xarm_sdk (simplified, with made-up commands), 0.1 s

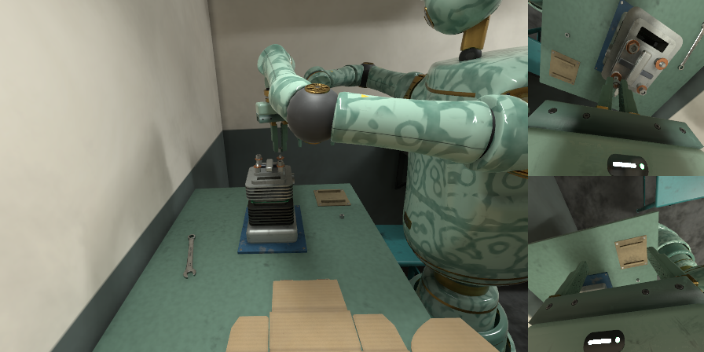R 398 -296 181, 0 0 -100, -99 -16 0, 104. L 491 -46 241, -1 0 -100, 93 37 -1, 12. Base. Camera 380 678 458, 20 -90 -38, -98 -19 -6
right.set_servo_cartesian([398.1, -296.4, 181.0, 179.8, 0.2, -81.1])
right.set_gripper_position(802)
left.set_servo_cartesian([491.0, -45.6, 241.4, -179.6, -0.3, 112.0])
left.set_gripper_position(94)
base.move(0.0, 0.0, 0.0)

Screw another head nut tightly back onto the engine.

right.set_servo_cartesian([398.1, -296.3, 181.1, 179.7, 0.2, -81.0])
left.set_servo_cartesian([490.9, -45.0, 231.3, -179.6, -0.3, 112.0])
left.set_gripper_position(1)
